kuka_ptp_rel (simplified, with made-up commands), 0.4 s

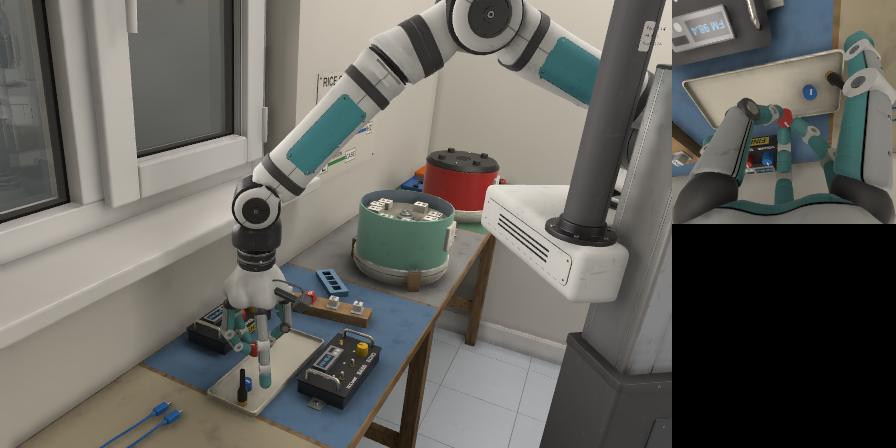R joints -86 57 82 0 41 8, 107 612 64, 0 0 -100, 21 98 0, 15, tips 0 -15 145, 95 -31 142, 10 13 145, -9 13 146, -98 -32 141. Torso joints 730. Base. Camera -634 648 579, 91 -19 -37, -18 -98 7

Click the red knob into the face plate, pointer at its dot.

PTP_REL {A1 -0.10, A2 -2.01, A3 2.35, A4 -0.01, A5 -0.34, A6 0.60}
GRIP(0.1)
SET_thumb({thumb_x 0.0, thumb_y 4.6, thumb_z -2.8})
SET_index({index_x -2.7, index_y 1.3, index_z 1.6})
SET_middle({middle_x -2.3, middle_y -3.1, middle_z -2.0})
SET_ring({ring_x 1.8, ring_y -2.8, ring_z -1.6})
